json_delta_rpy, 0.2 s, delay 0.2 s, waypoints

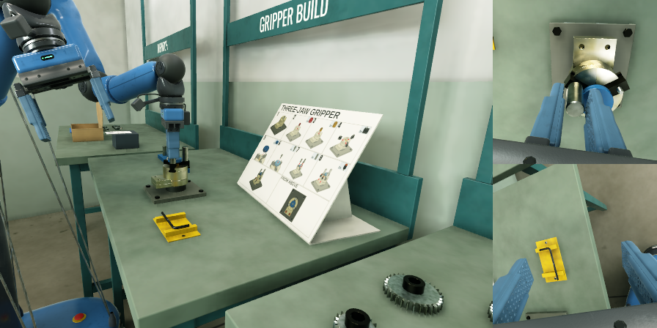R 392 -367 239, 38 -18 -91, -88 -36 -30, 94. L 500 -68 128, 0 0 -100, -29 96 0, 25. Base. Camera 640 -897 305, 8 97 -24, 100 -7 3

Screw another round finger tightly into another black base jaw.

{"right": {"position": {"x": 0.4, "y": -0.2, "z": -0.4}, "rotation": {"roll": 0.0, "pitch": 0.0, "yaw": 0.5}}, "left": {"position": {"x": -0.9, "y": -0.5, "z": -0.5}, "rotation": {"roll": 0.1, "pitch": 0.1, "yaw": 51.2}}, "base": {"forward": 0.2, "left": -0.3, "turn_left": 0.0}}
